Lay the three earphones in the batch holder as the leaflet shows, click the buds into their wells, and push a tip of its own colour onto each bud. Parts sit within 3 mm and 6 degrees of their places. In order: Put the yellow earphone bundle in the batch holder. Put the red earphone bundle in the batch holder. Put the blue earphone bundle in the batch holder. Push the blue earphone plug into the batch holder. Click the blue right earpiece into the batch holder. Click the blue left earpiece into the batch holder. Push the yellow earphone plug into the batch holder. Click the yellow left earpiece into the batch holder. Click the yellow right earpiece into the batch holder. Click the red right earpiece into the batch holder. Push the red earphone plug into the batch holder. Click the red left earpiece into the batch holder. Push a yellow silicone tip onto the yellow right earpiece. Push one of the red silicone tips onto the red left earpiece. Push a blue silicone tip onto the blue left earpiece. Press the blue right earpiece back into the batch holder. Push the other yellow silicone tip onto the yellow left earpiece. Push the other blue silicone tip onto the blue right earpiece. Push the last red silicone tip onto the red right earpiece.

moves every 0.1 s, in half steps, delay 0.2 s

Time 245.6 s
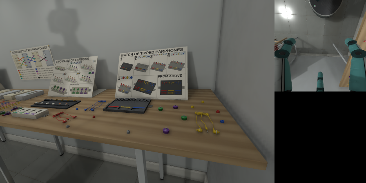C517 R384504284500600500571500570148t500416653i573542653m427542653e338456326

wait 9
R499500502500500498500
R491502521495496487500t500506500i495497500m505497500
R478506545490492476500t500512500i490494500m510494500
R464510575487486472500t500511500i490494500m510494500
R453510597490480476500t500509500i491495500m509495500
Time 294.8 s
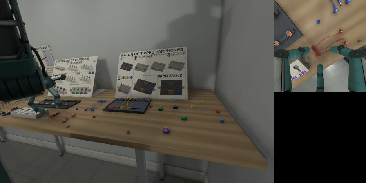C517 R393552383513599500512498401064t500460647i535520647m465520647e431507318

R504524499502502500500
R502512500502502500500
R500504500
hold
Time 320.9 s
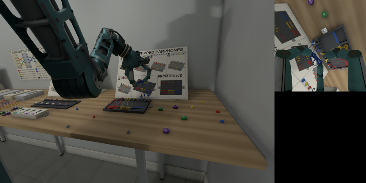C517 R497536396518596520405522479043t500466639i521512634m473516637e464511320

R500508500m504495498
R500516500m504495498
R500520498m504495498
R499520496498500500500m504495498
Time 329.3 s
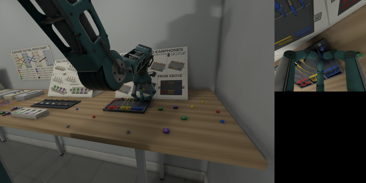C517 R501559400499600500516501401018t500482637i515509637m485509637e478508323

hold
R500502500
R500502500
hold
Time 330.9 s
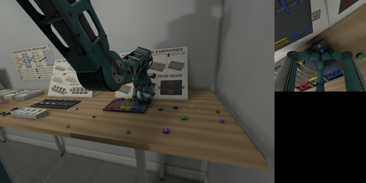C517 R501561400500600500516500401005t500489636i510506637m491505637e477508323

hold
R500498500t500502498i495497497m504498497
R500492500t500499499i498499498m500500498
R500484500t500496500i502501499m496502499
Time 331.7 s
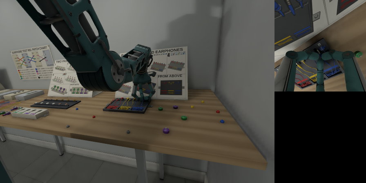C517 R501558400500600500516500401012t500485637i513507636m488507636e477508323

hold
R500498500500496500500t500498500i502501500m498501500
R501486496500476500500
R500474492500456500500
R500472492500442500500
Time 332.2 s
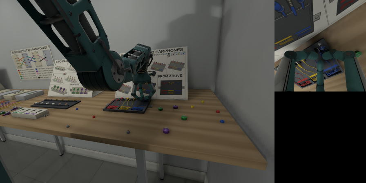C517 R501557400500600500518500402017t500483637i514508636m486508637e478508323

R502478491500438500500
R500484492500446502500
R500486492500460502500
R500490494498478500500
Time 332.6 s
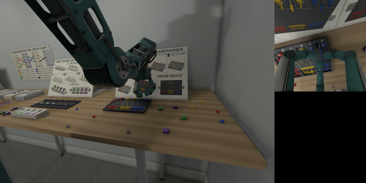C517 R501552398501600501556500417019t500482637i515509636m485509637e482506326

hold
hold
hold
hold
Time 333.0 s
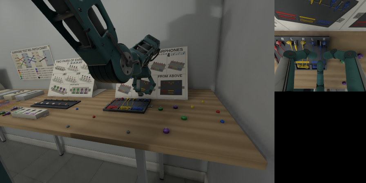C517 R501551397500600500567500426019t500482637i515509636m485509637e483505327

R501512506500528500500t500501500
R501524512500554500500
R501528512500568500500
R501526510502564500500
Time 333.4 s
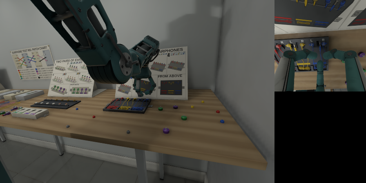C517 R501552398500600500557500418019t500482637i515509636m485509637e482505326

R500526508502548500500
R501528504502528500500
R502524501502512500500
R500518498500504500500
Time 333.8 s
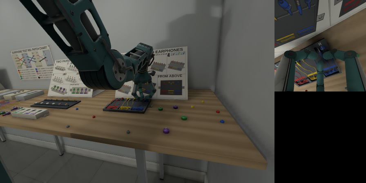C517 R502558400499600500521500402018t500483637i515509636m485509637e479508323

hold
R500504500
R500504500
hold
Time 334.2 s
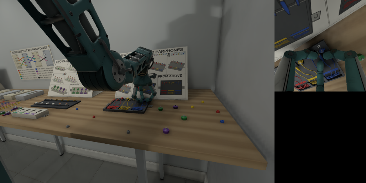C517 R502561400500600500517500402018t500483637i515509636m485509637e478508323

Rt500499500
hold
Ri500500501
Rt500502501i498499501m503499500
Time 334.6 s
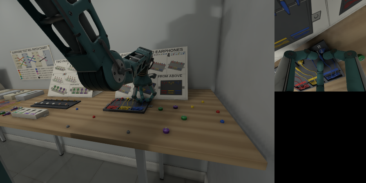C517 R502561400500600501518501402018t500483636i515509636m485509637e478508323

Rt500504501i496498501m504497500
hold
Rt500504500i501500500m505497500
Rt500499500m505497500
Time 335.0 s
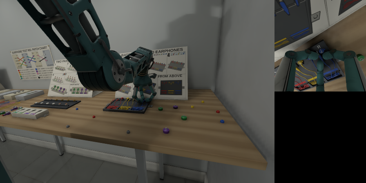C517 R502561400500600501517501402011t500486636i512507636m488507637e478508323

Rm505497500
Rm505497500
Rm505497500
Rm505497500
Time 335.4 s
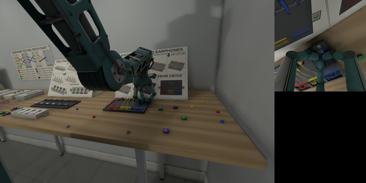C517 R502561400500600500518500402008t500487636i514508636m493504637e478508323

Ri500500501m501499498
Rt500502499i497498498m503498496
Rt500503499i496498498m503498496
hold
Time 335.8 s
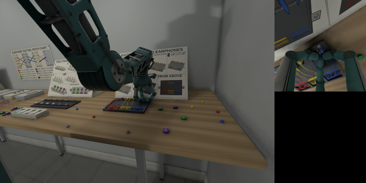C517 R502561400500600500518500402006t500486636i514508636m496502637e478508323

hold
hold
R498494500513498495500
R496488501525498492500
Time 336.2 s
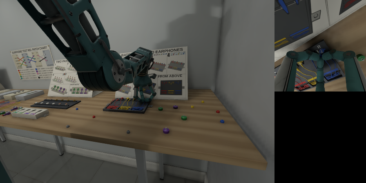C517 R502561400500600500518500402004t500488635i513507635m496502636e478508323

R492490502532496490500
R491494506530496490500t500502499i496498498m504498497
R493502506519498493500
R499508502
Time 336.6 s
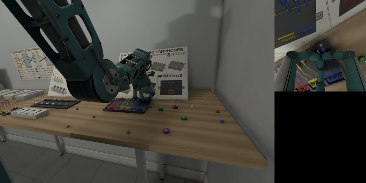C517 R501560401505598518520516403004t500488635i513507635m496502636e475512315

R500510502502500500500
R500508500
hold
hold
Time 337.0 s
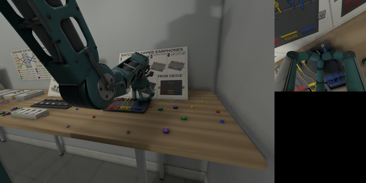C517 R500561402507597523521521405003t500489635i513507635m496502636e473514312

hold
hold
hold
hold
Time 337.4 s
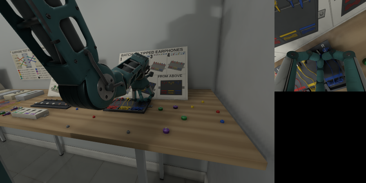C517 R500561402507597523521521405003t500489635i513507635m496502636e473514311

hold
Rt500501500i497498499m502499498
Rt500498501i499499500m497502500
Rt500496502i501500501m492505501
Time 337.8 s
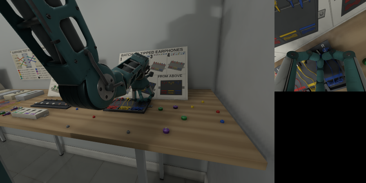C517 R500561402507597523521521405003t500489635i513507635m496502636e473514311

Rt500495502m491505501
Rt500495502i501501501m492505501
Rt500495502m496502500
Rt500495502
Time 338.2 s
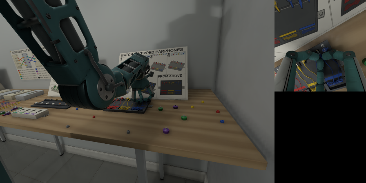C517 R500561402507597523521521405012t500487635i513508636m488507637e473514311

hold
Rt500495503
hold
hold
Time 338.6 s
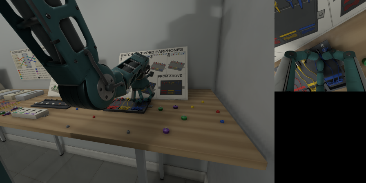C517 R501561402507597524521522405014t500485635i513508636m487508636e473514311

hold
Rt500496504
R499502502
R499494502t500495504
R499488502
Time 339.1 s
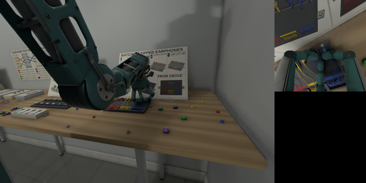C517 R501561402507597524521522405014t500485635i513508636m487508636e473514311

R499490502
Rt500501500
Rt500503498
Rt500504498
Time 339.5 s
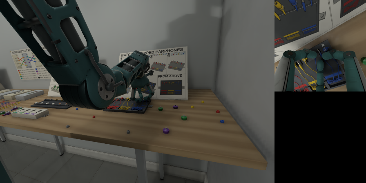C517 R500559402507597523521521405018t500480639i513508636m486508636e473514312

hold
hold
hold
R501478496491482498500t500498499i502501500m498501500
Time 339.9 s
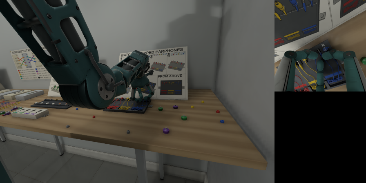C517 R500559402507597523521521405015t500484637i513508636m486508636e473514312

R502460493483464498500
R506462490475448500500
R507478486469442502500
R505484486474446503500
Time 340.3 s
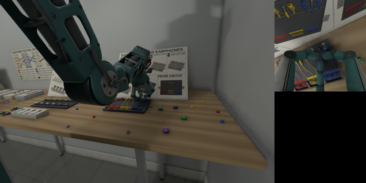C517 R500555401506598519533516407018t500483636i515508636m485508636e475512315

R503486489481460505500
R502492493488478503500
hold
hold
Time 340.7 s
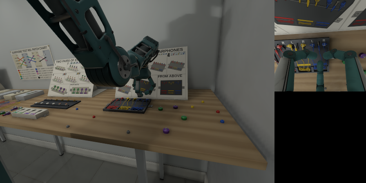C517 R501551398500600502564501423019t500482636i515509636m485509636e482506325

hold
hold
R508506506500474500500
R514514515500448500500
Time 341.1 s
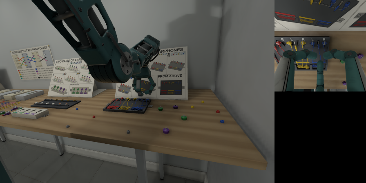C517 R501551397500600500567500425019t500482636i515509636m485509636e483505327

R517516518500434500500
R517514516500432500500
R514514515500434500500
R514518513500442500500
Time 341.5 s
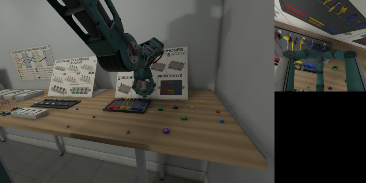C517 R504554400500600500589500454019t500482636i515509636m485509636e487499333

R508524508500462502500
R505528503500484500500
R502526501500496500500
R500516502
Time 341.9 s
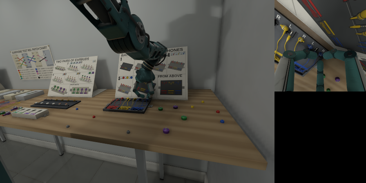C517 R506558402500600500599500487019t500482636i515509636m485509636e493487343

R500508500
R500506500
R500504500500500500500
R500504500t500500501
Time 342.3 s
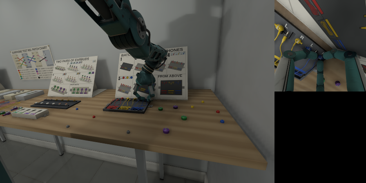C517 R506561403500600500599500488019t500482636i515509636m485509636e494484345

hold
hold
Rt500499502
hold
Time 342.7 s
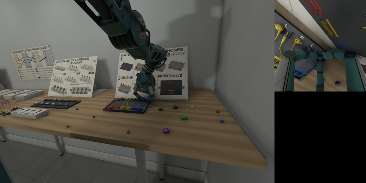C517 R506561403500600501599500488018t500483635i515509636m485509636e494485345

Rt500504501i496498500m504498500
hold
Rt500504501i496498500m504498500
Rt500504500i496498500m504498500
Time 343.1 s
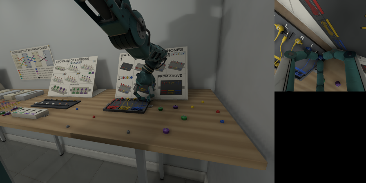C517 R506561403500600501599500488012t500486636i513507636m487507636e494484345

Rt500501500i496498500m504498500
Rt500499500i499500500m501500500
Rt500501499i497499498m503498498
Rt500502498i497498497m503498497
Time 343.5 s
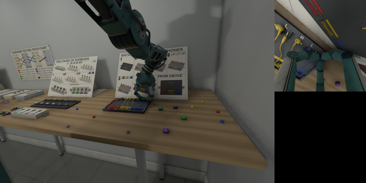C517 R506561403500600501599500488008t500488637i511506637m489506637e494484345

hold
hold
R501494498500506500500
R503486497500512500500
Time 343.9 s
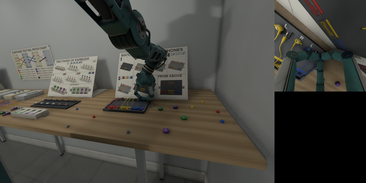C517 R506561403500600501599500488008t500488636i511506636m489506636e494484345

R509486494500514500500
R510494491500514500500
R509504494500510500500
R504506499
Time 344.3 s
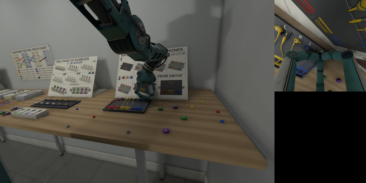C517 R508559402500600501598500480008t500488635i511506636m489506636e493488342

R500506502
R500504500
hold
hold
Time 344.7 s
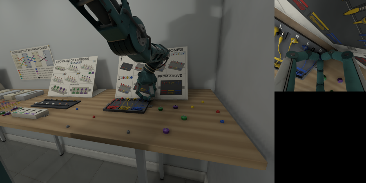C517 R508560402500600501597500477008t500488635i511506636m489506636e493489341

hold
Rt500501500i498498499m502499499
Ri499499500m501499500
Rt500499500i501500500m499500500
Rt500498500i501501500m499501500
Rt500497500i502501500m498501500
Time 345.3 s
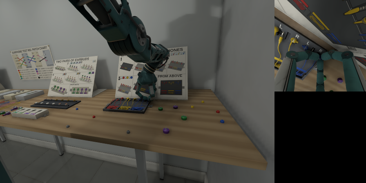C517 R508560402500600501597500477008t500488636i511506636m489506636e493489341

Ri502501500m498501500
Rt500499500
Ri502501500m499501500
Rt500499500
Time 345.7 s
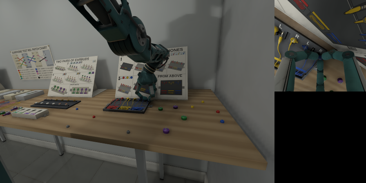C517 R508560401500600501597500477012t500485636i512507636m488507636e493489341

hold
Rt500499501
Rm499500500
hold
